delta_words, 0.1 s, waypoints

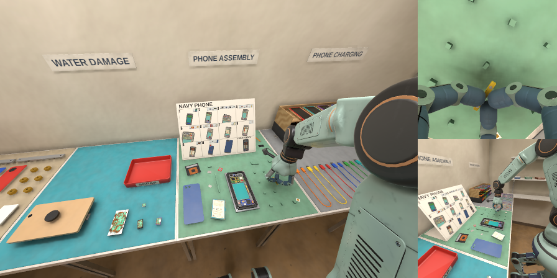R 301 543 361, 0 100 0, 99 0 15, 3, tips 0 -11 133, 7 5 132, -7 5 132. Base. Camera 576, 0 64 77, 100 0 0

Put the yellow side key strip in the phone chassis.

R left 50 near 8 cw 1 close 3t500503497i499498498m502498498 B500500500
